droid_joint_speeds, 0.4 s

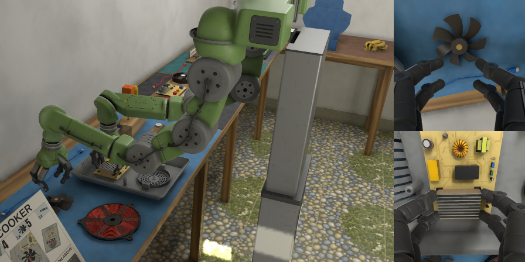R joints -19 3 49 42 144 113 -17, 528 -43 39, 1 1 -100, -100 2 -1, 58, tips 18 -38 146, 18 36 147, -18 36 147, -18 -38 146. L joints 1 14 26 65 147 115 30, 614 183 86, 19 -8 -98, 38 93 0, 44, tips 19 30 147, 18 -30 146, -18 -30 146, -18 30 147. Torso joints 769. Base. Camera -193 1188 925, 27 -85 -46, -94 -33 6

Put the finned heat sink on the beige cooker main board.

[0.00, 0.02, -0.02, -0.02, 0.00, -0.01, 0.00, 0.49, 0.000, -0.054, 0.011, 0.000, 0.073, 0.017, 0.000, 0.073, 0.017, 0.000, -0.074, 0.013, 0.00, 0.00, 0.00, 0.00, 0.00, 0.00, 0.00, 0.65, 0.000, 0.000, 0.000, 0.000, 0.000, 0.000, 0.000, 0.000, 0.000, 0.000, 0.000, 0.000, 0.000, 0.000, 0.000, 0.000]
